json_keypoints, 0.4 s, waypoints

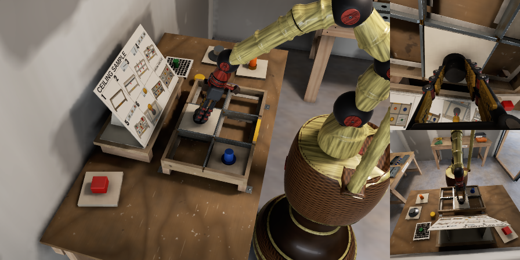R 572 25 947, 34 7 -94, -27 96 -2, 44. Base. Camera 281 985 1978, 21 -63 -75, -96 -29 -2
{"arm": {"points": [531.4, 15.9, 1060.1, 580.3, -6.0, 948.1, 563.0, 55.2, 946.7]}, "base": [0.0, 0.0, 0.000]}

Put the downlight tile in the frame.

{"arm": {"points": [534.2, 11.9, 1038.2, 580.4, -3.7, 925.3, 565.7, 48.4, 925.1]}, "base": [-0.1, 0.2, 0.000]}
